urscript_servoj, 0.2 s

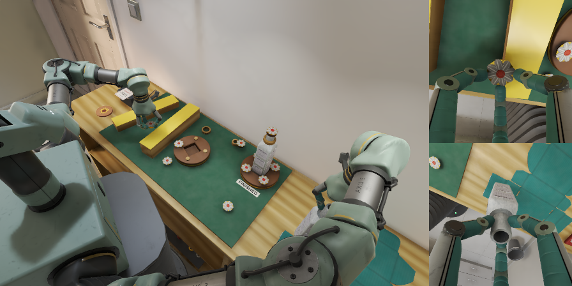R joints 121 29 -121 59 -96 112 -121, 602 -283 317, 0 0 -100, 30 -95 0, 23, tips 0 -18 146, 16 11 146, -17 12 146. L joints 107 86 -108 124 -124 107 -25, 338 435 129, 0 0 -100, 87 -49 0, 31, tips 0 30 146, 25 -15 146, -8 -5 144. Torso joints 326. Base. Camera 180 -366 898, 36 55 -75, 86 -50 4
servoj([2.1171, 0.5026, -2.1168, 1.0275, -1.6762, 1.9620, -2.1143]) # right
rq_move(214) # right
set_thumb([0.000, -0.018, 0.146]) # right
set_index([0.016, 0.011, 0.146]) # right
set_middle([-0.017, 0.012, 0.146]) # right
servoj([1.8645, 1.4994, -1.8922, 2.1593, -2.1661, 1.8602, -0.4435]) # left
rq_move(200) # left
set_thumb([0.000, 0.030, 0.146]) # left
set_index([0.025, -0.015, 0.146]) # left
set_middle([-0.008, -0.005, 0.144]) # left
set_torso([0.326])
set_base([0.000, 0.000, 0.0000])

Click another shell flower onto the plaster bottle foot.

servoj([2.1227, 0.5050, -2.1165, 1.0326, -1.6765, 1.9643, -2.1130]) # right
rq_move(241) # right
set_thumb([0.002, 0.001, 0.136]) # right
set_index([-0.008, -0.004, 0.130]) # right
set_middle([0.008, -0.002, 0.130]) # right
servoj([1.8321, 1.3000, -1.8903, 2.0312, -2.0983, 1.7840, -0.3977]) # left
rq_move(227) # left
set_thumb([0.000, 0.022, 0.143]) # left
set_index([0.016, -0.007, 0.142]) # left
set_middle([-0.005, -0.003, 0.143]) # left
set_base([0.000, 0.000, -0.0003])
